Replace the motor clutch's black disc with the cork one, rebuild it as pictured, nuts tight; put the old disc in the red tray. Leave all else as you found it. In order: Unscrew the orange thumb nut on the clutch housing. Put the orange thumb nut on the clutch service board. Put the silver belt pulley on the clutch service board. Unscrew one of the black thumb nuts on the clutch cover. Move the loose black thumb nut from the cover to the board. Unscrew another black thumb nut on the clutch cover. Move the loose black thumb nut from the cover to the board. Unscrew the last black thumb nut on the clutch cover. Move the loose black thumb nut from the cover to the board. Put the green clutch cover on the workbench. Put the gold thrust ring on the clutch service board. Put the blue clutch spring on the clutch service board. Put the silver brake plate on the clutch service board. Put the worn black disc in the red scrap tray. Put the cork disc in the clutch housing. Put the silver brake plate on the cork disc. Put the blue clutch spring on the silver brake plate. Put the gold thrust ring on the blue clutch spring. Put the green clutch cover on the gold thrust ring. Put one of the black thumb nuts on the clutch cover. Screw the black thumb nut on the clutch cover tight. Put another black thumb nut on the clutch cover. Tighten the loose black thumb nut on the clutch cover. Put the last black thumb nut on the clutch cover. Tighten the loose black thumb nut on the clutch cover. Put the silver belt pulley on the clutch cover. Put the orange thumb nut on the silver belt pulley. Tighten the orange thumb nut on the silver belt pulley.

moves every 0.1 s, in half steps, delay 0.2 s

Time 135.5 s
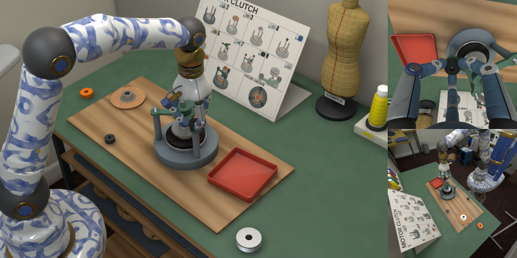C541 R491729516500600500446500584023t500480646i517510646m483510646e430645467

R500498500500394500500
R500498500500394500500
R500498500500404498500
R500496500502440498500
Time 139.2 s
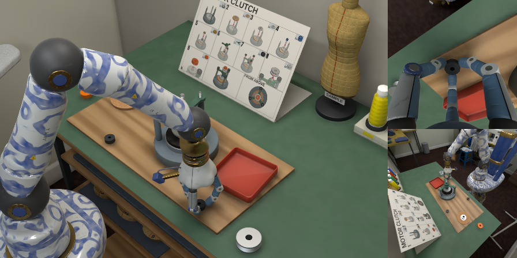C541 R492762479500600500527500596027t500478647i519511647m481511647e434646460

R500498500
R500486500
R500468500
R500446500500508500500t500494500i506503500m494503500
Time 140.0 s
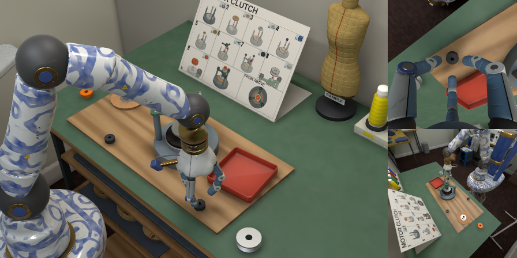C541 R492748479500600500536500593049t500467647i528516647m472516647e424642460

R495406528500544502500
R494412540500546502500
R493420552500548500500
R490434567500548500500
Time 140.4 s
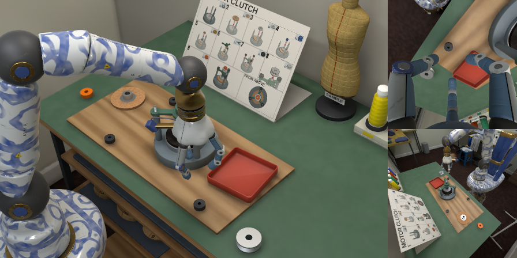C541 R491727484500600500563500577055t500464647i531518647m469518647e417640460

R486448581500550502500
R488468589502550502500
R487488595502548500500
R485496597500546500500
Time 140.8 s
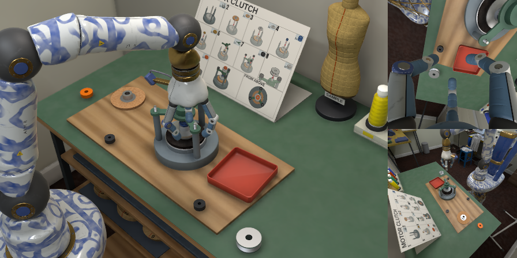C541 R489714500500600499587500549055t500464647i531518647m469518647e418641463

R483500597500546500500
R485502591502544500500e531514529
R486504581502540500500
R490510559502536500500
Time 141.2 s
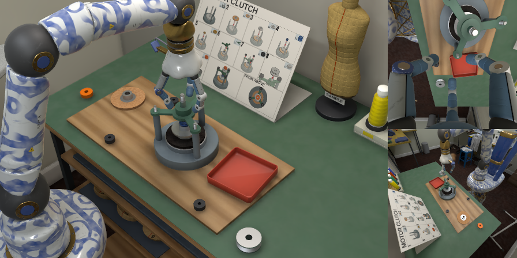C541 R485713521500600499599500515055t500464647i531518647m469518647e425643470

R494514538502530500500
R498508516502518500500
hold
hold
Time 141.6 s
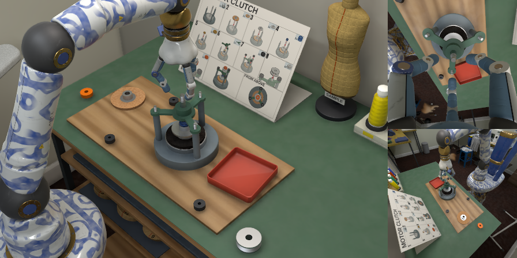C541 R484715533500600500599500490055t500464647i531518647m469518647e428645475

R500510500
R500522500
R502536500
R500546500
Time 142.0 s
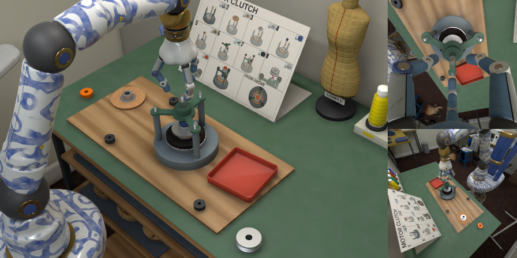C541 R484717533500600500599500489055t500464647i531518647m469518647e428645475

R500548500
R500542500
R500532500
R500520500
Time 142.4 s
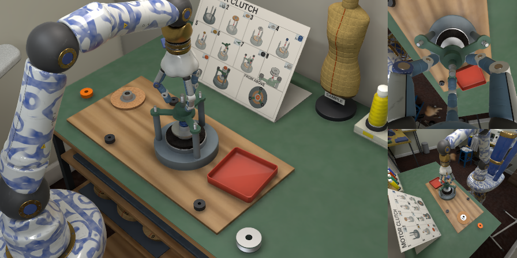C541 R484727533500600500599500489055t500464647i531518647m469518647e430646476

R498510500
hold
hold
Rt500503500i497498500m503498500
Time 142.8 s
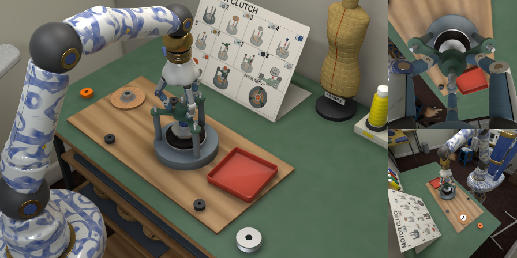C541 R484731533500600500599500489055t500464647i531518647m469518647e430647476

Rt500509500i492495500m508496500
Rt500502499i498499499m502499499
Rt500506498i492495497m508496497
Rt500504500i496498500m503498500
Rt500504501i497498501
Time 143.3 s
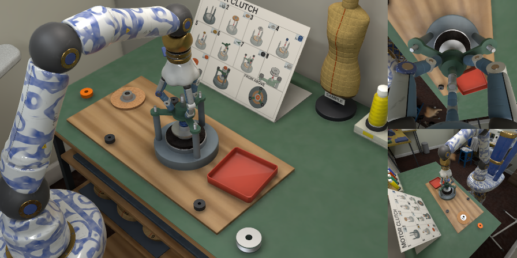C541 R484731533500600500599500489045t500469646i526515646m474515646e430646476

Rt500498501i501501501m498501501
Rt500503498i494497497m506497497
Rt500509496i488493494m512493494
Rt500512495i485491493m516491493
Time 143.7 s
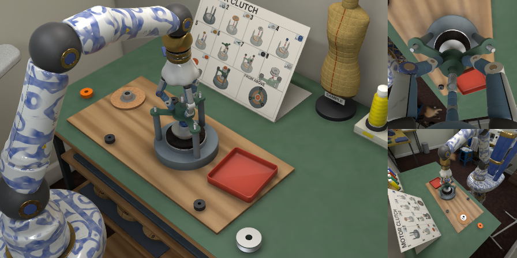C541 R484731533500600500599500489040t500472646i524513646m476514646e430646476

Ri486492494m514492494
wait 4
R500496500
hold
hold
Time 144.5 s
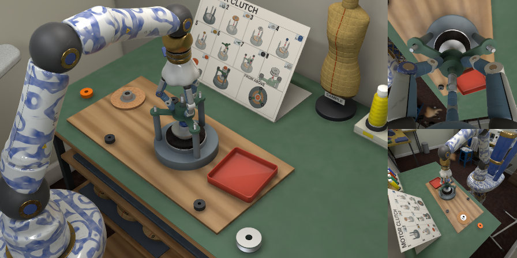C541 R484731533500600500599500489036t500473645i522512645m477513645e430646476

hold
R500484500
R500470500
R500462500
R500460500
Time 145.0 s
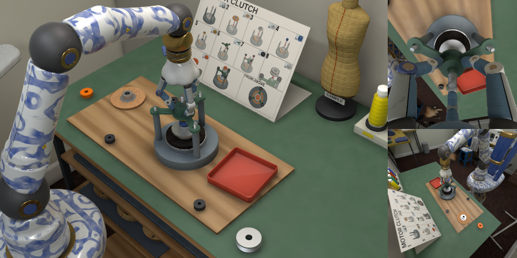C541 R484727533500600500599500489036t500473645i522512645m477513645e429646476

R500458500
R500458500
R500458498
R504458496
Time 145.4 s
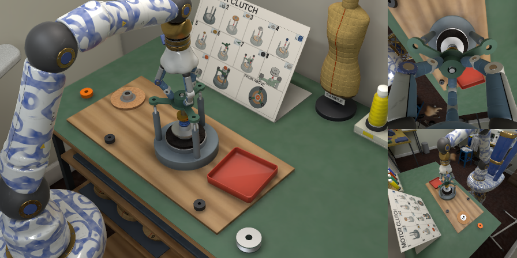C541 R484720533500600500599500489036t500473645i522512645m477513645e428645475

R520462480500496500500
R540468460500494500500
R560478441500494500500
R573492431500494500500
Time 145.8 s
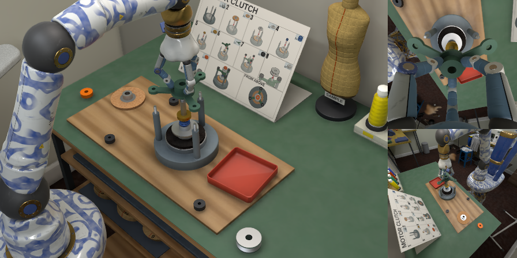C541 R487711530500600500600500491036t500473645i522512645m477513645e428645473

R577498425498492500500
R577500425498490498500
R577500427500490498500
R575500425500492500500e546520480
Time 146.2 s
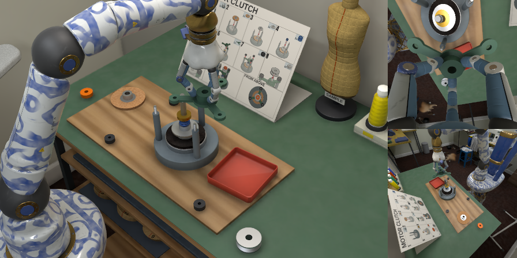C541 R503709514499600500600501497036t500473645i522512645m477513645e435647471

R575504425500490500500e550524479
R577510425500490498500e552528481
R575520429498490498500
R571532430498490498500
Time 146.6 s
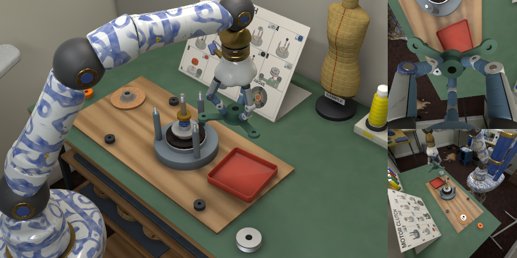C541 R522710495499600501600501505036t500473645i522512645m477513645e446653466

R567546434500490500500
R562560440500490500500
R553576451500492498500
R540586460498492498500
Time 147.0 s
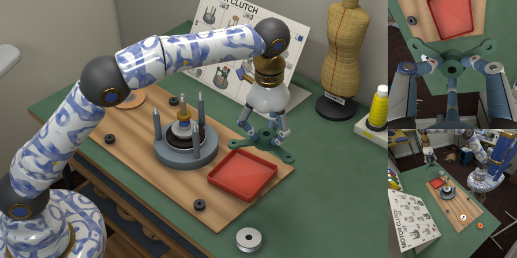C541 R535719482499600500599501512036t500473645i522512645m477513645e458662462

R529592469498492498500
R522598480500492498500
R513602487500492498500
R509598491500494500500
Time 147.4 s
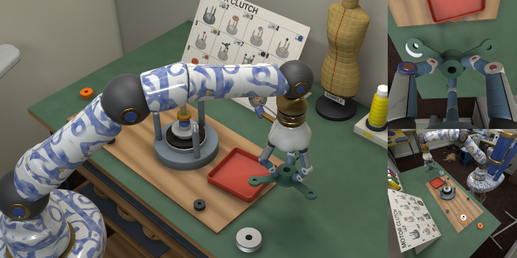C541 R544739474499600500598501519036t500473645i522512645m477513645e465669459

R504580496500496500500
R500560500
R498538500500498498500
R500522500
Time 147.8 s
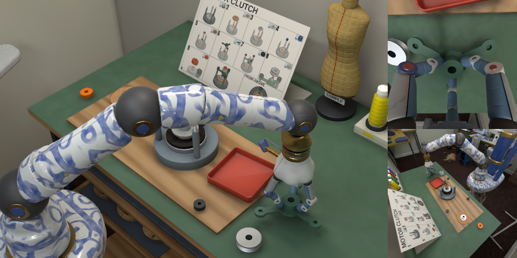C541 R545759472499600500597501523036t500473645i522512645m477513645e469674459

R498510500
hold
hold
hold
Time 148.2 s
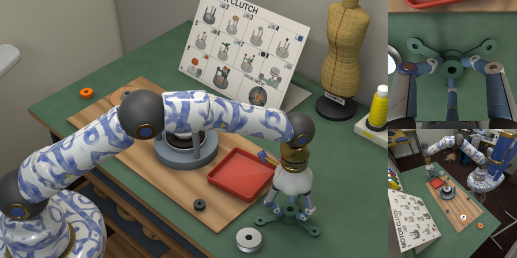C541 R545763472500600500597500524036t500473645i522512645m477513645e469675459

hold
hold
R500500500
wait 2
Rt500505498i493497497m507495497
R500500500500498500500t500499500i499500500m501500500
Ri501500500m499501500
Rt500499500i501501500m499501500
Rt500498500i502501500m498501500
Rt500497500i502501500m498501500
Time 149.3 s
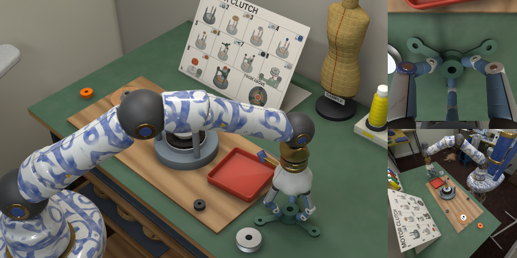C541 R545763472500600500597500525042t500471646i524514646m475514646e469675459

Rt500494500i506503500m495503500
Rt500495501i506503501m495503501
Rt500496501i505503501
R500496500
R500480500m499501500
